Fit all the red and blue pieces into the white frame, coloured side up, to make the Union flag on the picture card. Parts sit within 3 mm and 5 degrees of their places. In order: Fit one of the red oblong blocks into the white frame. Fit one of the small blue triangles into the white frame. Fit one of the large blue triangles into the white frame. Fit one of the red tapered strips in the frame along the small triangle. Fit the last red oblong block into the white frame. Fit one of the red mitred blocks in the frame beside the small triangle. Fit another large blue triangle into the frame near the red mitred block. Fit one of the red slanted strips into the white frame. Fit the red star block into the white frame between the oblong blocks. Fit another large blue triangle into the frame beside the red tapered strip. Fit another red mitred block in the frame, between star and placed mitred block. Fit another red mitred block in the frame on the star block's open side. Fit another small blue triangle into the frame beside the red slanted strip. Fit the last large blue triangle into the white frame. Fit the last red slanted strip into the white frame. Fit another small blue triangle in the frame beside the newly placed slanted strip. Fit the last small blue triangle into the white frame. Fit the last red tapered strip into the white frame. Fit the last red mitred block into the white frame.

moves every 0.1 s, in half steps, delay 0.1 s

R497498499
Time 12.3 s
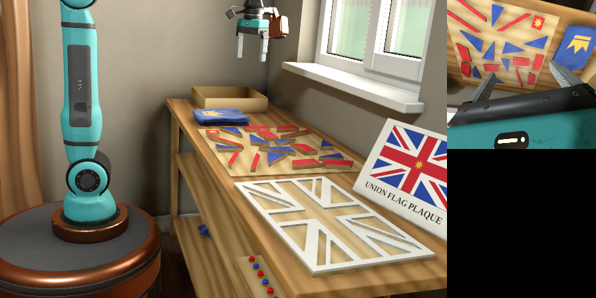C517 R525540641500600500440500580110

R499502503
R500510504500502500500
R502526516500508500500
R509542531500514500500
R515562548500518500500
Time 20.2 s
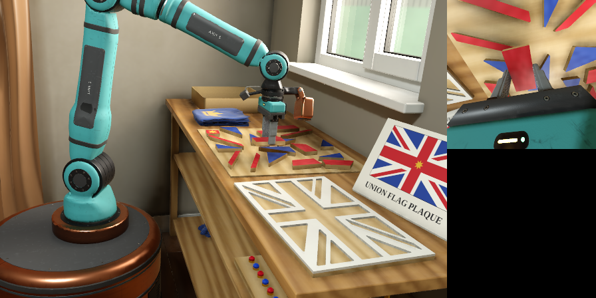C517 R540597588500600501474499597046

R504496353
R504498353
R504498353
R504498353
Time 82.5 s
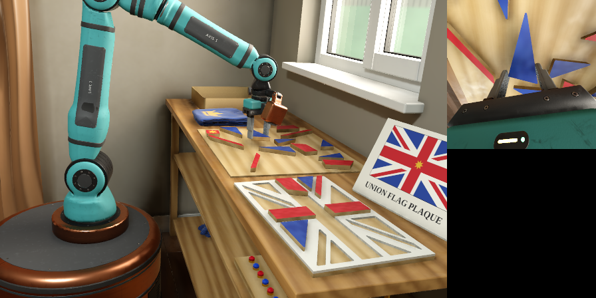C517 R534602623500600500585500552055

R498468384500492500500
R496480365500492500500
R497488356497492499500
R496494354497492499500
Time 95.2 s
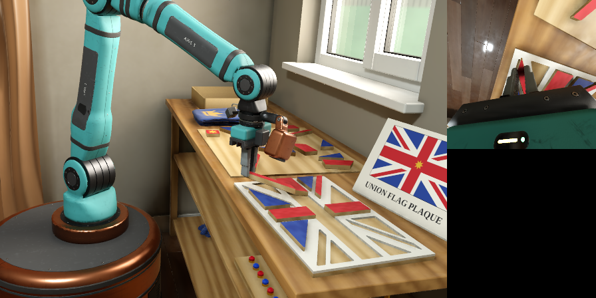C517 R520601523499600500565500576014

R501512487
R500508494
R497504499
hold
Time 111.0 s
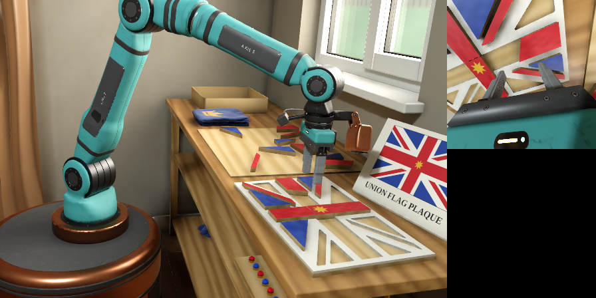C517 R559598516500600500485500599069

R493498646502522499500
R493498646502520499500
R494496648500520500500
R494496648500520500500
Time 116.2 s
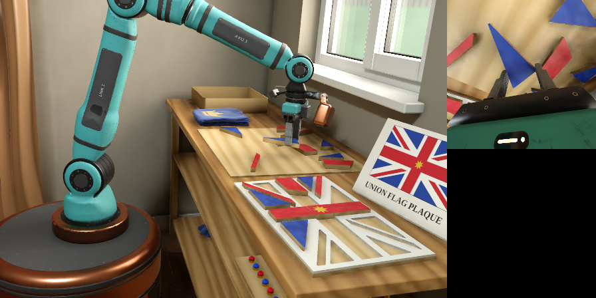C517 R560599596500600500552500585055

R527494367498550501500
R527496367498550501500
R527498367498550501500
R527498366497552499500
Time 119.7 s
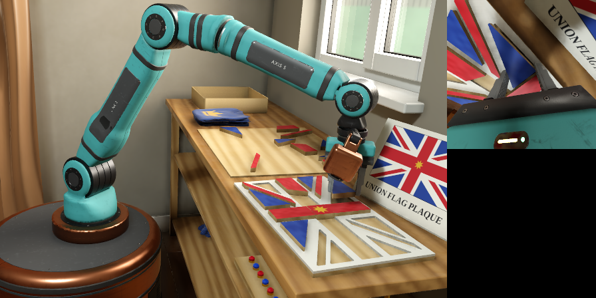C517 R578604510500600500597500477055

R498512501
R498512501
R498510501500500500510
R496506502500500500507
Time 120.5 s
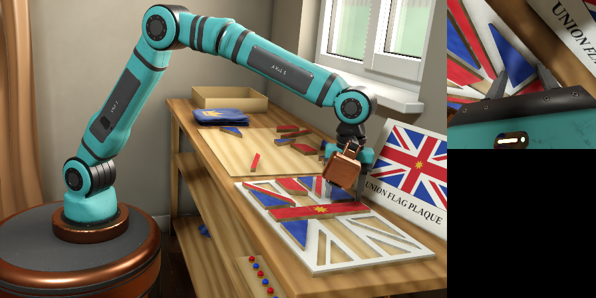C517 R578608510500600500597500477062

R497490499
R498482501
R497470503500502500500
R495460509500506500500
R488454524500520500500
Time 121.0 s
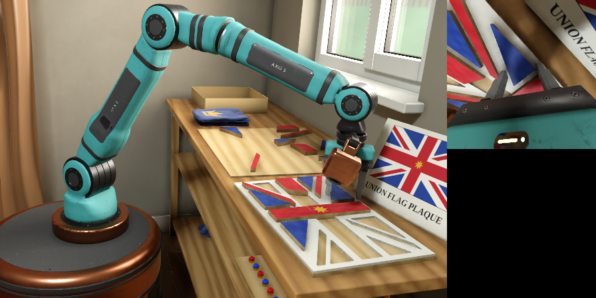C517 R578606510500600500597500476062

R480452547500532500497
R473458576500546500500
R468468600500554500500
R471480614502558499500
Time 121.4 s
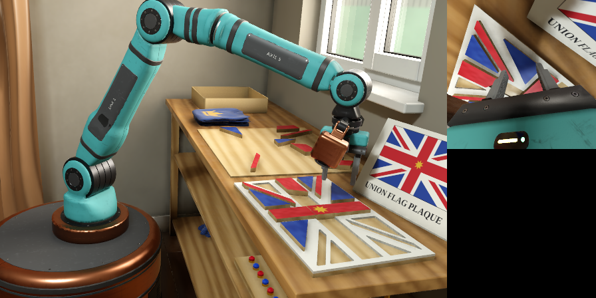C517 R575599518500600500591500459059

R477490622502558499500
R488494622502558499500
R497498623500558500500
R509496622500558500500
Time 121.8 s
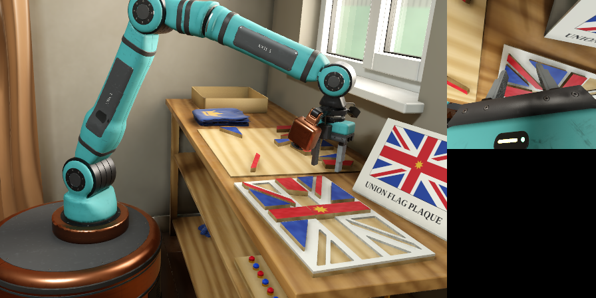C517 R572597536500600500575500434059

R519498620500560500500
R529498618502560499500
R537504615502560499500
R544508605502558499500
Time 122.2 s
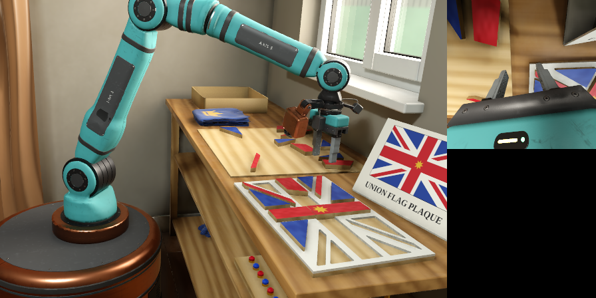C517 R576598558500600499544499410059

R546512596502556499500
R542516576502552499500
R535518559502544499500
R525518539502532499500
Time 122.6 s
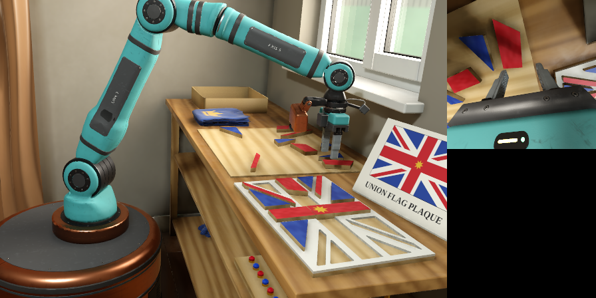C517 R584600573500600499514499401059

R514516524500520500500
R507512512500510500500
R502508504
hold
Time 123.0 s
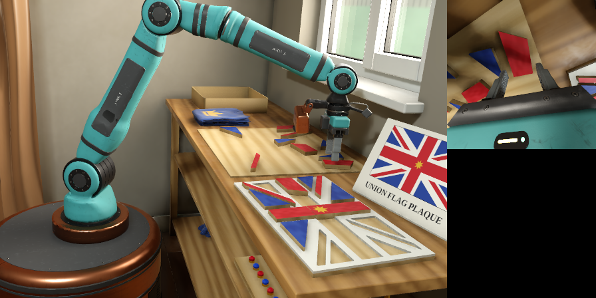C517 R587603577500600499502499400059

hold
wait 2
R496506502
R496514502
R498520501
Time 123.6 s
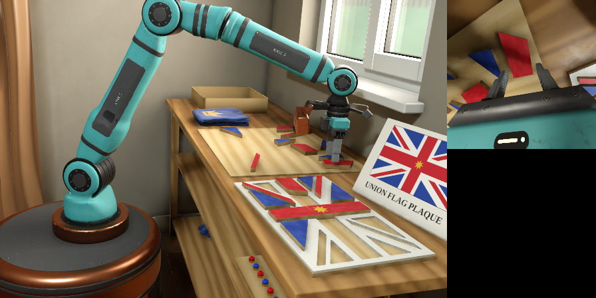C517 R587604577500600500501500400059

R498518501
R498516501
R498512501
hold
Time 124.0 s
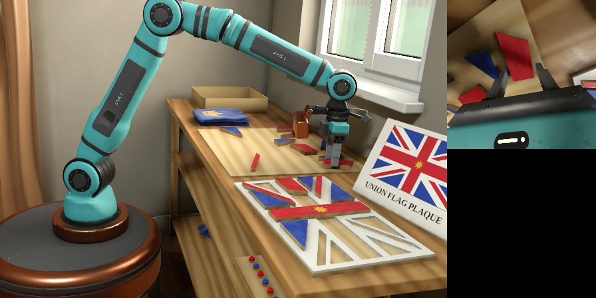C517 R587608577500600500502500400059

R497502499
hold
R497498499500502500460
R498496501500502500460
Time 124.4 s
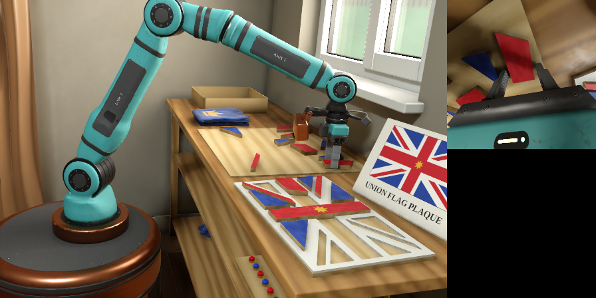C517 R587609577500600500502500400059

R498496501500500500460
R498496501500500500490
R498496501500500500490
R498496501500500500490
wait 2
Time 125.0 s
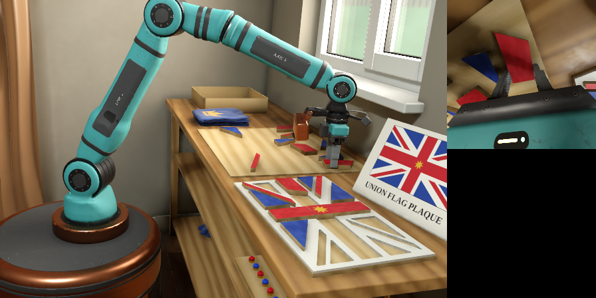C517 R587609577500600500501500400046

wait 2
R497490499
R497482499
R497468497502498499500
R495458493500492500500
R488452477500476500500
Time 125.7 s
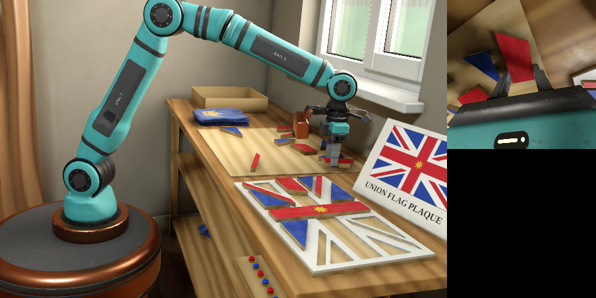C517 R587608577500600500501500400046

R480450456500460500500
R470456428499444498500
R461466406500434500500
R454480389500430500500
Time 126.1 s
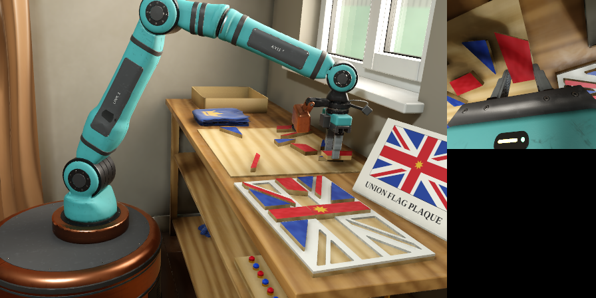C517 R584600571500600500520500402046

R452490384500428500500
R450494380499428498500
R450496380497428499500
R452496379497428499500
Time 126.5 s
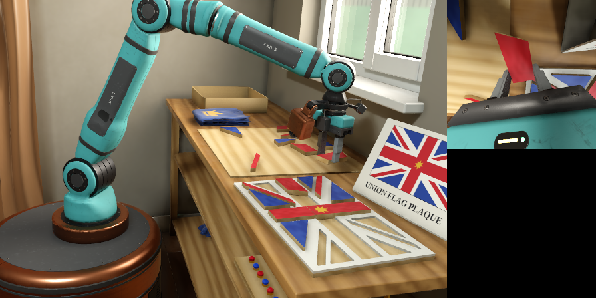C517 R577598552500600501558501418046

R452496379498426501500
R452496379498426501500
R450496380498426501500
R450498380499428498500
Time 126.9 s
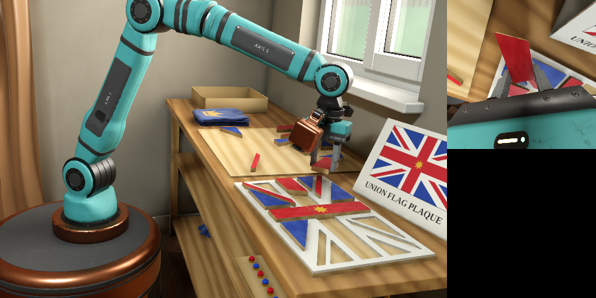C517 R569597532500600501586501449046

R452502384499428498500
R455508391499428498500
R460512402498430501500
R466514419498436501500
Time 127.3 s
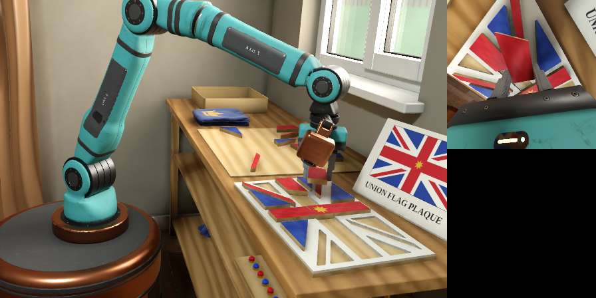C517 R561598513500600501599500489046

R474514437498444501500
R483514459499458498500
R488514477499474498500
R493512488500486500500
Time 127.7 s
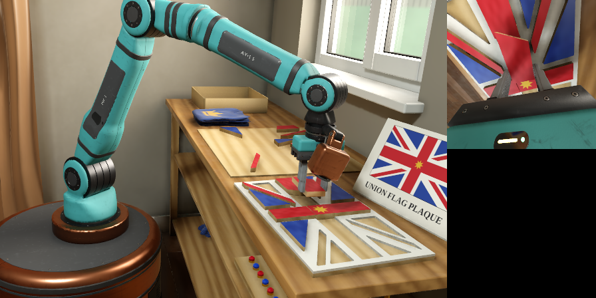C517 R557601501500600500597500523046

R496508495500494500500
hold
hold
hold
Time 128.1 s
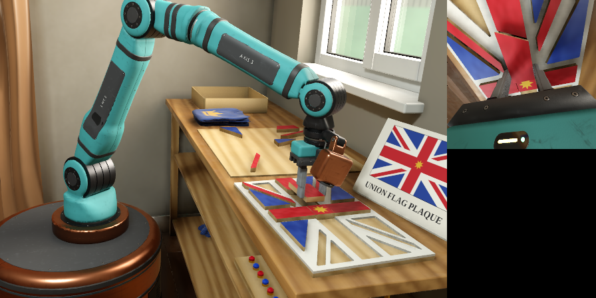C517 R556603500500600500596500529046

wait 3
R498502501500498500500
R498506501500496500500
R496512502
R496516502
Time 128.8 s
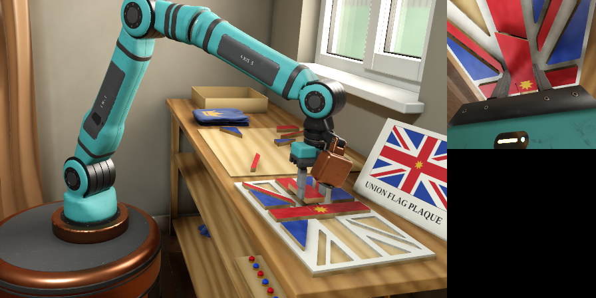C517 R556604500500600500595500530046

R496516502
R498514501
R498512501
R498508501500500500510
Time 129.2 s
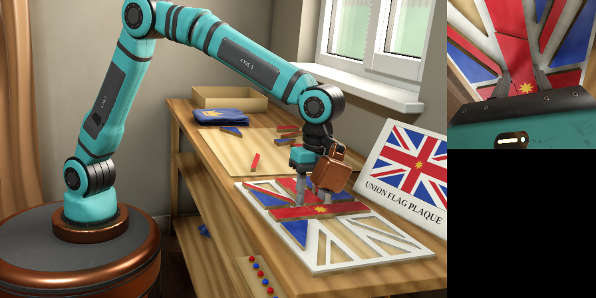C517 R556607500500600500595500530046

R498504501500500500507
hold
hold
hold
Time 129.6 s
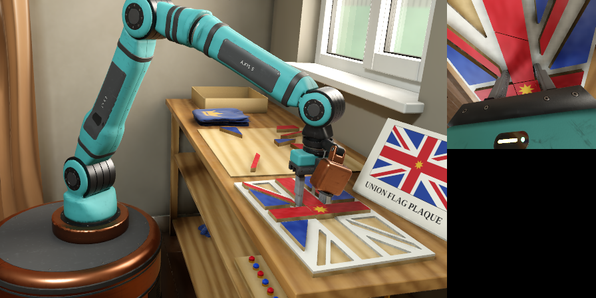C517 R556608500500600500595500530053

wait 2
R498490501
R498482501
R499470503
R499462509
R501456530
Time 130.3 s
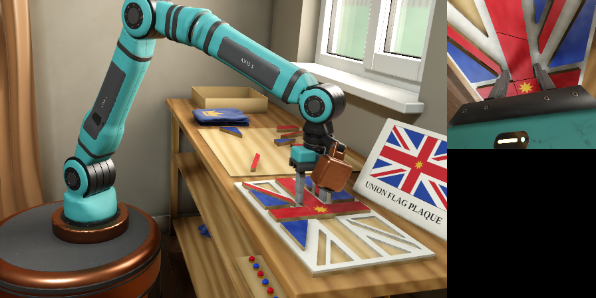C517 R556606500500600500595500530053

R504454552500498500506
R509460585
R511468610
R515480630500498500500
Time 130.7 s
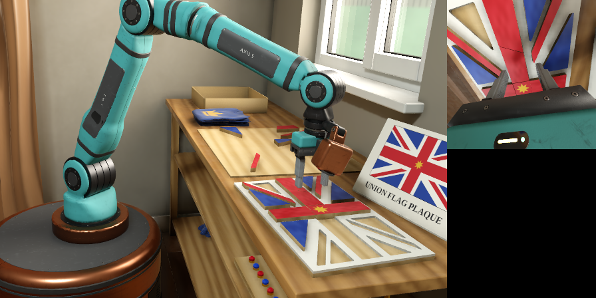C517 R557599507500600500595500531059

R516488638
R517494640
R517498640502498499500
R517498640
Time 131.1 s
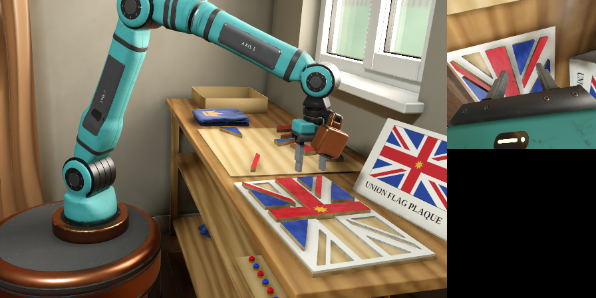C517 R561597532499600499595501532059

R517496640
R518496642
R518496642502498499500
R518498642
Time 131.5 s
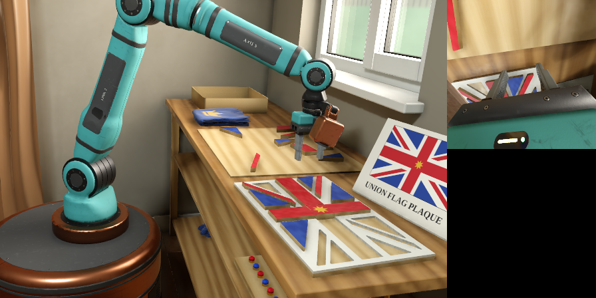C517 R564597555500600500595500532059

R518498642
R518496642500498500500
R515496641
R517500640
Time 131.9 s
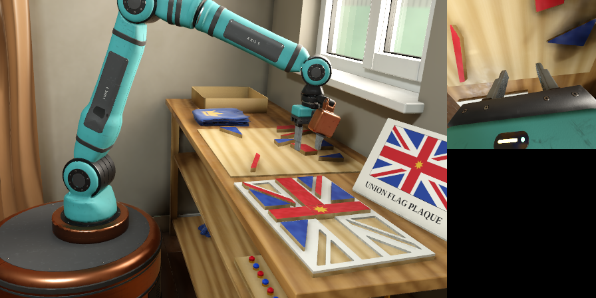C517 R568597578499600500594501533059

R515502637502498499500
R516508628
R513512616502498499500
R510516593502498499500
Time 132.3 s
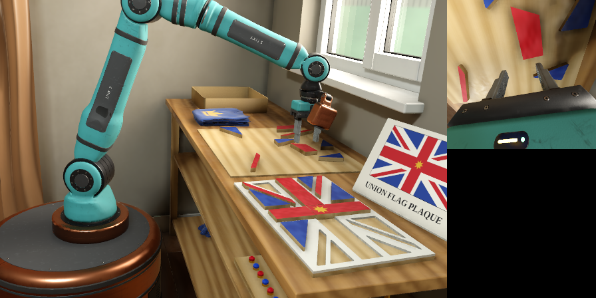C517 R571598601500600499594501534059

R506518573
R505518548
R501516530
R500514515
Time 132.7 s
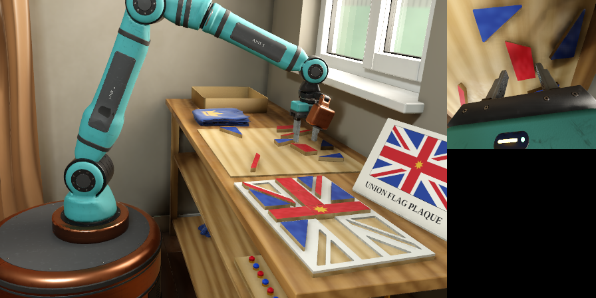C517 R572602612500600500594500535059

R499508507
R498504501
hold
hold
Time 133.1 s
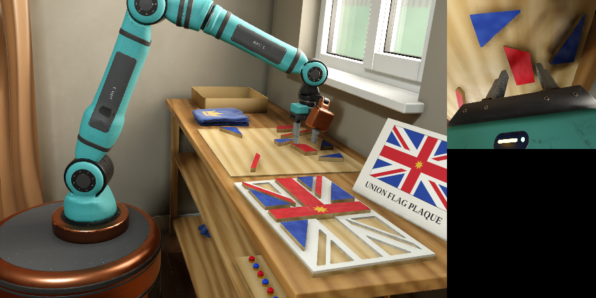C517 R573604614500600500594500535059

hold
R498506501
R498514501
R498520501
R498520501
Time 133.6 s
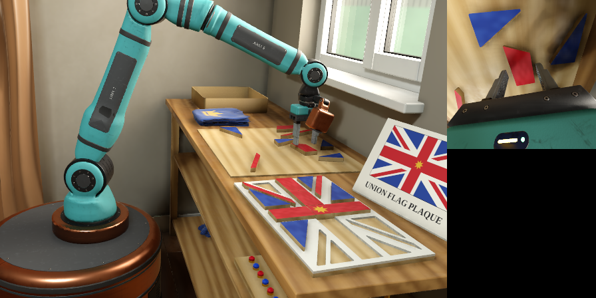C517 R573604613500600500594500535059

R498516501
R496512502
hold
hold
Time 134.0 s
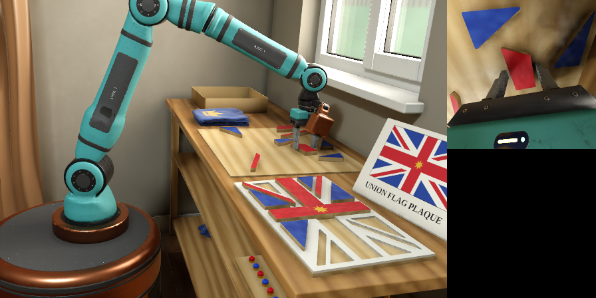C517 R573608614500600500594500535059

hold
R497496499500500500460
R499498498500500500460
R500498500500500500460
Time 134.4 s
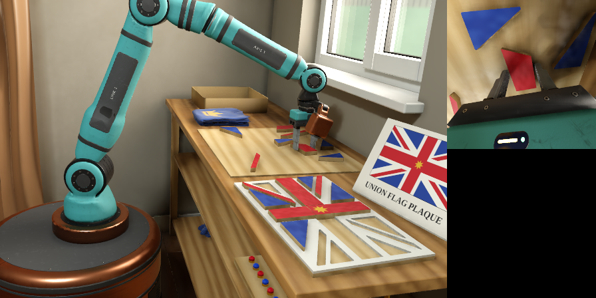C517 R573609614500600500594500535055

R498498501499500498490
R498498501499500498490
R498496501500500500490
R498498501
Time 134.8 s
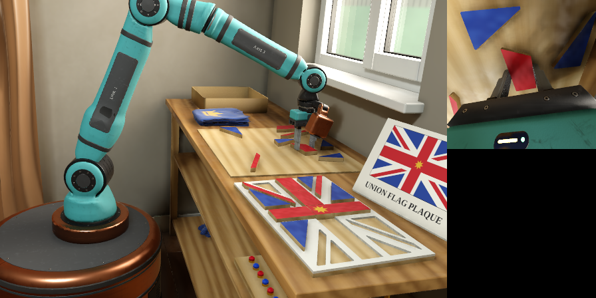C517 R573609614500600500594500535046

hold
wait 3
R497490499
R497482499
R497468497500496500500
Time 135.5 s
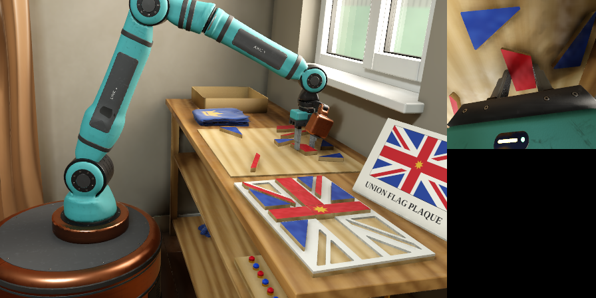C517 R573608614500600500594500535046

R494458492500490500500
R489452474500474500500
R482452451499458498500
R473458420499440498500
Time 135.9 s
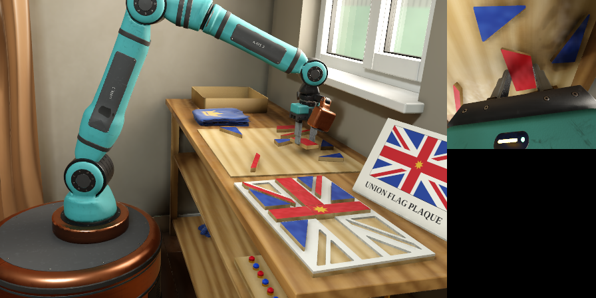C517 R572602611499600500590500543046

R467466395499430498500
R465478378500426500500
R465488369500424500500
R467494369498424501500
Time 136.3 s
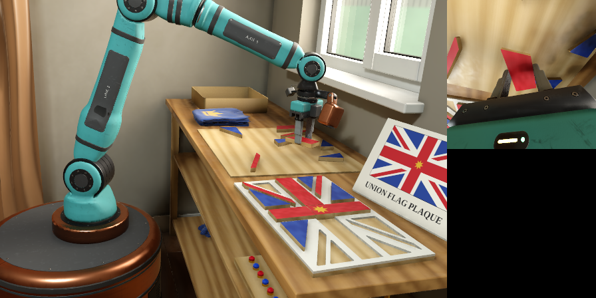C517 R567598594500600500567500574046

R469496368498424501500
R473498366498424501500
R475498365500422500500
R479498366499422498500
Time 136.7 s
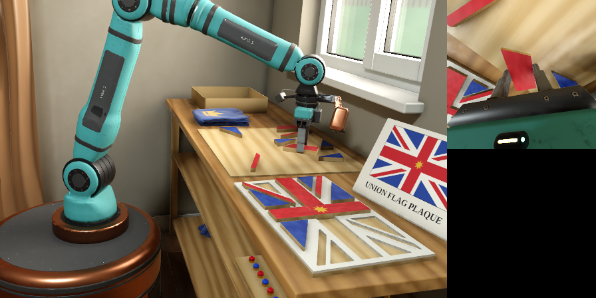C517 R562597572500600500529500596046

R482496367499422498500
R484496366499422498500
R487496365498422501500
R490498366498424501500
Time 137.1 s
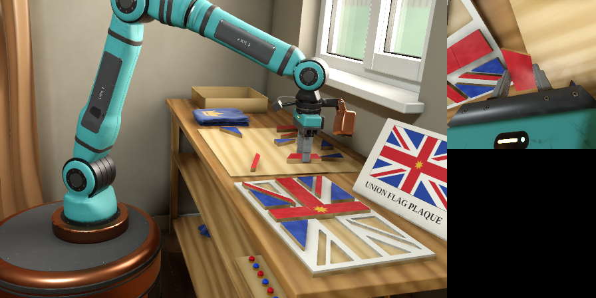C517 R560597550500600501484499599046

R494498366498424501500
R497496367500424500500
R501498366500422500500
R503496365500422500500
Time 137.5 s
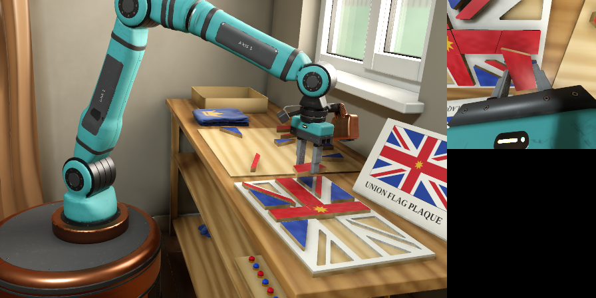C517 R559597528500600500444500583046

R505498366497422499500
R509496364497422499500
R511498365497422499500
R514500367500424500500
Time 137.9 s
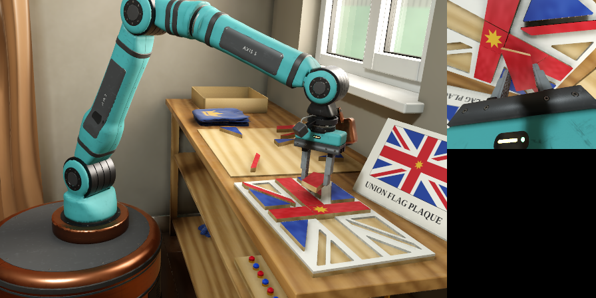C517 R560597506500600500413500550046

R516502370500424500500
R517506378500424500500
R517510389498424501500
R515514410498432501500
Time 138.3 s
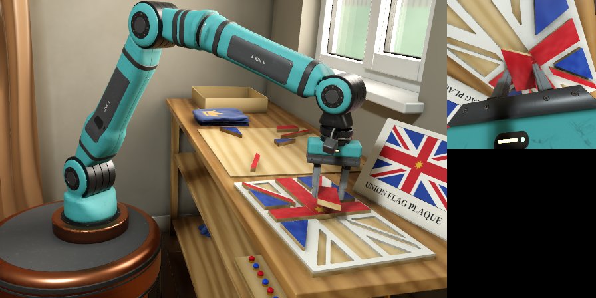C517 R563598484500600501400500508046

R512516430498442501500
R508516456500458500500
R504514472499472498500
R501510487499486498500
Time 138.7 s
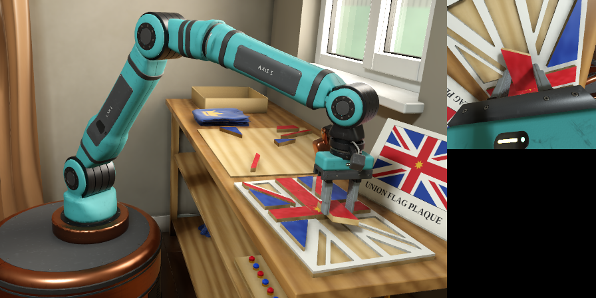C517 R565601473499600500403500476046

R500508494
R497504499500498500500
hold
hold
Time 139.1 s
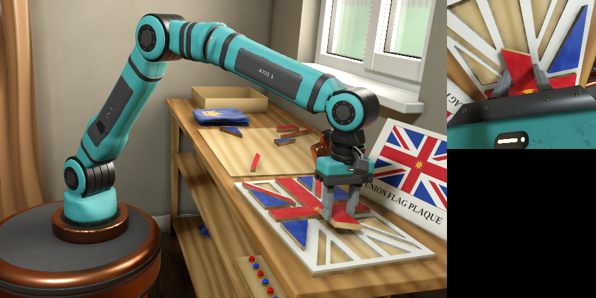C517 R565603472500600500404500472046

hold
R498496501
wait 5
R497500499500498500500
R497506499500496500500
R497512499
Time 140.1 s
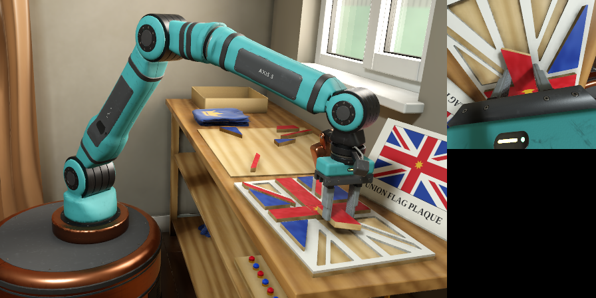C517 R565603472500600500404500471046

R498516501
R498514501
R498512501
R498510501
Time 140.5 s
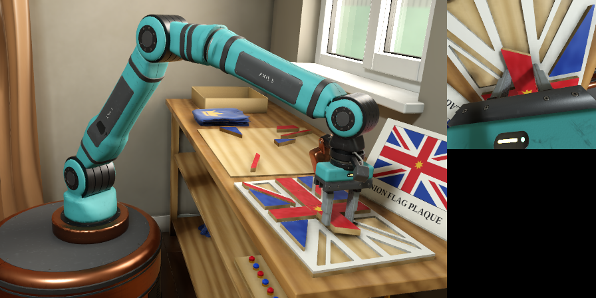C517 R565606472500600500405500470046

R498508501500500500510
R498506501500500500507
hold
hold
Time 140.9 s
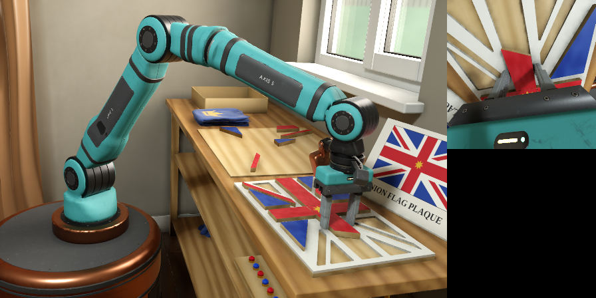C517 R565608472500600500405500470053

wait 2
R497490499
R497482499
R497470503
R496460510500502500500
